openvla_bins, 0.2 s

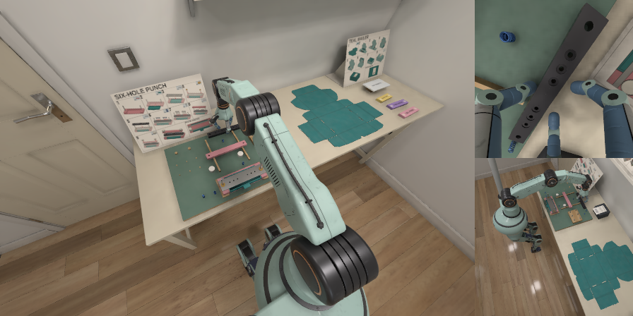R -70 -175 911, -1 56 83, -39 -76 51, 55, tips 0 -36 146, 31 18 147, -31 18 146. Base. Head -26 56. Camera 1469, 0 -56 -83

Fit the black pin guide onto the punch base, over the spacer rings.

128 130 127 128 128 128 98 128 128 128 128 128 128 128 128 128 128 128 128 128 128
